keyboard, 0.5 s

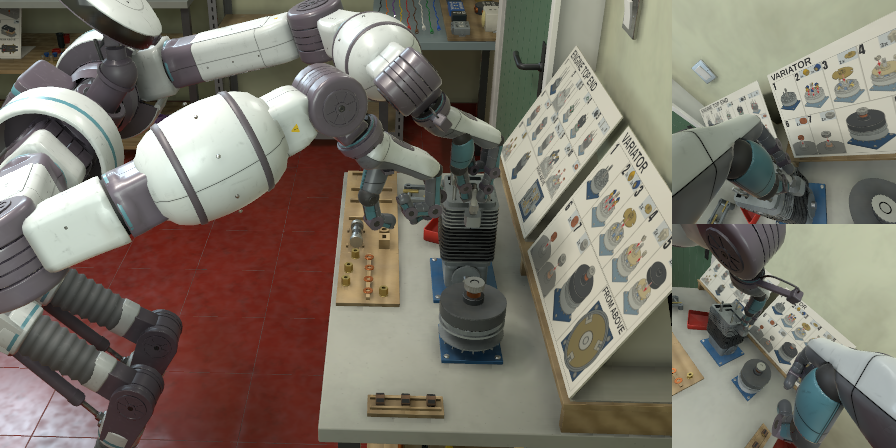R 90 610 1065, 0 100 0, 96 0 29, 8, tips 24 38 133, 26 79 135, 8 54 93. L 232 669 1290, 6 100 0, -89 5 -45, 0, tips 14 -47 154, 32 -66 155, 9 -56 87. Base. Camera 896, -1 49 87, 100 1 0

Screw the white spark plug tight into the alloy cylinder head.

L> thumb -5 14 2 index 3 -13 2
